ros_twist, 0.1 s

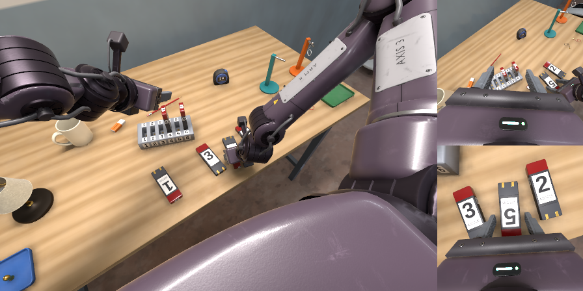R 418 -278 22, 49 -10 -87, -19 -98 0, 63. L 547 -93 287, 58 -52 -62, -73 -67 -13, 70. Camera 118 -37 629, 49 -28 -83, -50 -87 0

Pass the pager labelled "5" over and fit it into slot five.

right_twist: {linear: {x: 0.000, y: 0.000, z: 0.000}, angular: {x: 0.00, y: 0.00, z: 0.00}}
right_gripper: {position: 0.063}
left_twist: {linear: {x: 0.000, y: 0.000, z: 0.000}, angular: {x: 0.00, y: 0.00, z: 0.00}}
left_gripper: {position: 0.070}
